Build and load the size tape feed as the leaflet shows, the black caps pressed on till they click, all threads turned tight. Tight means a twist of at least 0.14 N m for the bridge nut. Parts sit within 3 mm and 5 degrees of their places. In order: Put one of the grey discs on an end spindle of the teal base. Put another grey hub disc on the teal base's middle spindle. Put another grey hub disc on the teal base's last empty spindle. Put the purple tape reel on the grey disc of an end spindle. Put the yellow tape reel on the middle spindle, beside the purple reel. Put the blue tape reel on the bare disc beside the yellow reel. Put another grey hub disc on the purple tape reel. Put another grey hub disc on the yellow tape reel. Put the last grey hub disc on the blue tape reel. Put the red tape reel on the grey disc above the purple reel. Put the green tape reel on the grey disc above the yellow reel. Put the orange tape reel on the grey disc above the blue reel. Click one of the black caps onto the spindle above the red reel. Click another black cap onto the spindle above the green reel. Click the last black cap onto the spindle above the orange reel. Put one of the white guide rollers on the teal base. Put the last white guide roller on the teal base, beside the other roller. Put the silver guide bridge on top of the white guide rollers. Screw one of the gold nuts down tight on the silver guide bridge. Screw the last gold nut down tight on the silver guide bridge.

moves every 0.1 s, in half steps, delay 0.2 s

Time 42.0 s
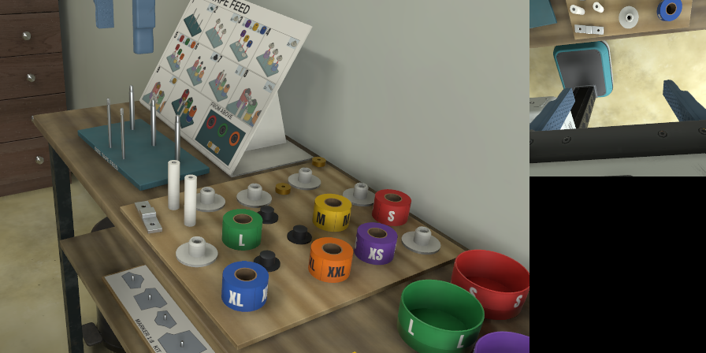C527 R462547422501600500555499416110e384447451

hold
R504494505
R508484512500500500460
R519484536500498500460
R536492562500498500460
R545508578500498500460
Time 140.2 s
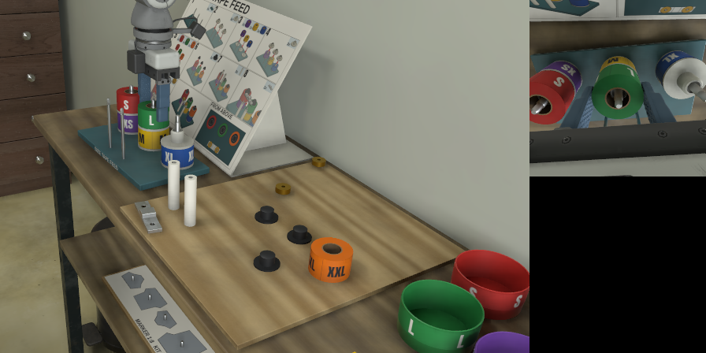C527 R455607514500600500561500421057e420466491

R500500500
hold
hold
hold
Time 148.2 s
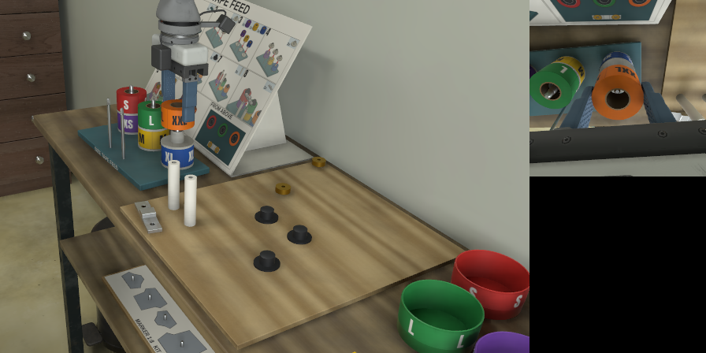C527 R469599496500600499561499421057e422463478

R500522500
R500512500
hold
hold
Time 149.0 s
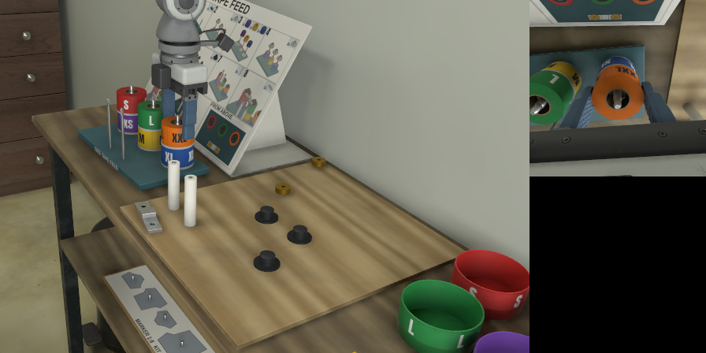C527 R469607496500600500561500421062e427467480

hold
hold
R500484500
R501468498
R516450485
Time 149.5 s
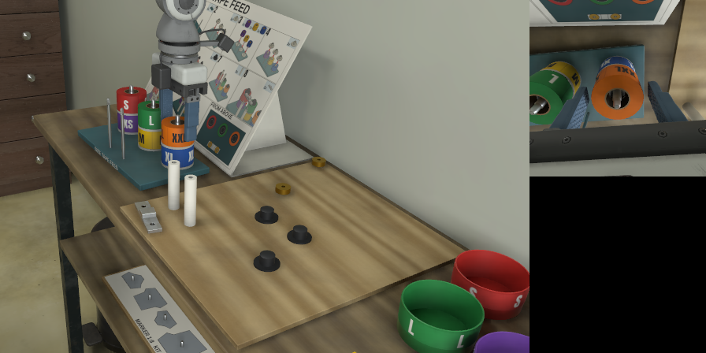C527 R469606496500600500561500421073e427467480

R534444467500500500467
R555460446
R567482432
R574498426
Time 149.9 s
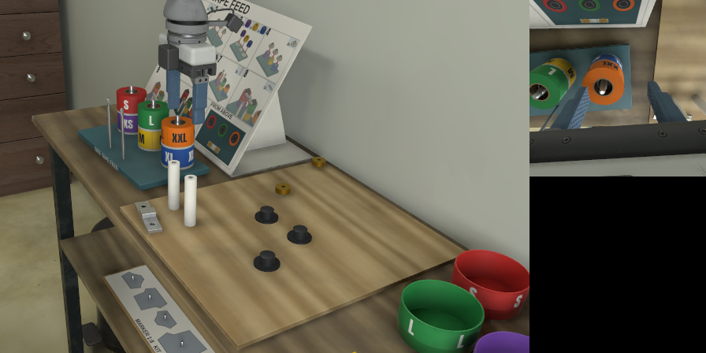C527 R473597493500600500561499421072e423462475

R574506426
R570518429500500500500
R569530431
R568542434
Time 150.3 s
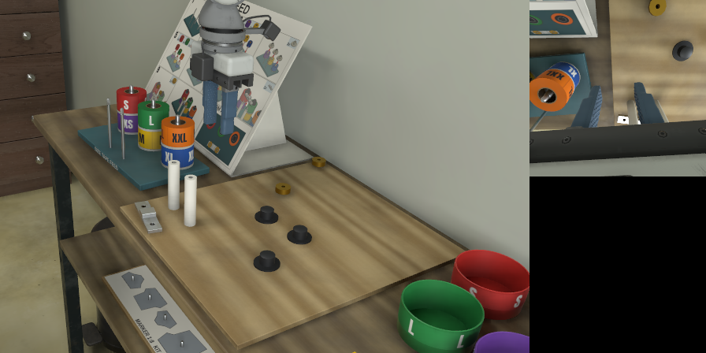C527 R490596475500600500561500421040e429466467

R563550437
R552554445
R545552455
R531538470
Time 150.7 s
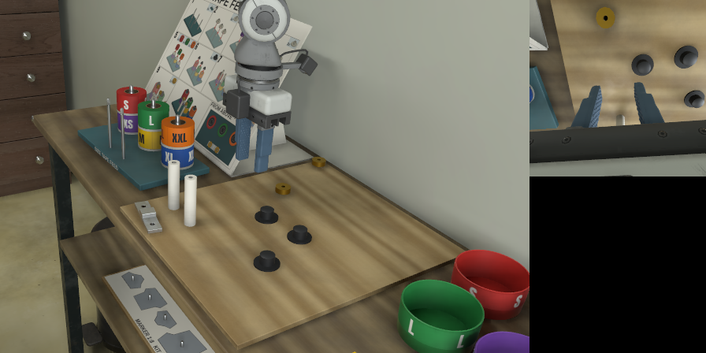C527 R502604462500600500561500421040e442476460

R518522482
R508508491
hold
hold
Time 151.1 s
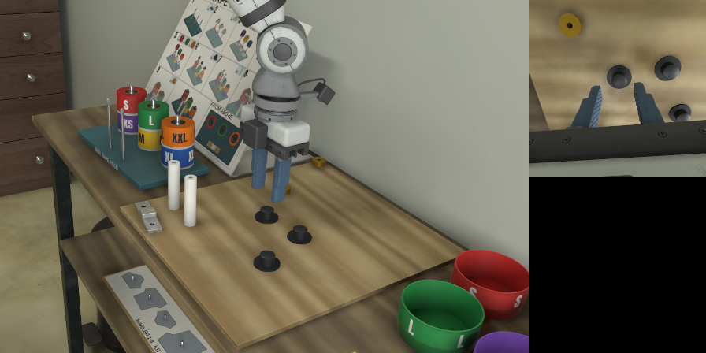C527 R510613454500600500561500421040e449484456

hold
hold
R500514500
R500530500
R500538500
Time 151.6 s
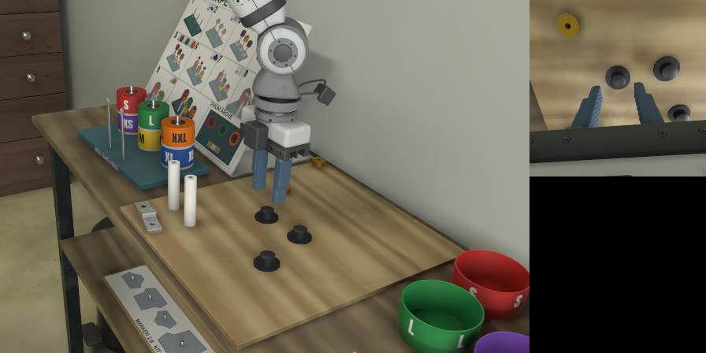C527 R510613454500600500561500421040e449484456

R500538500500500500473
R500524500
R500510500
R500502500
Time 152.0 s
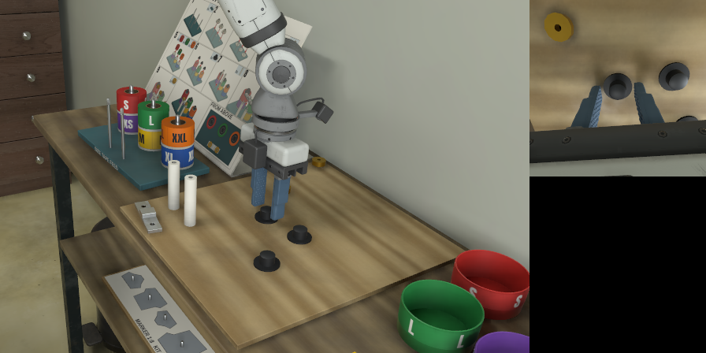C527 R510620454500600500561500421040e452489456

hold
hold
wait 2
R498484501
R495464504
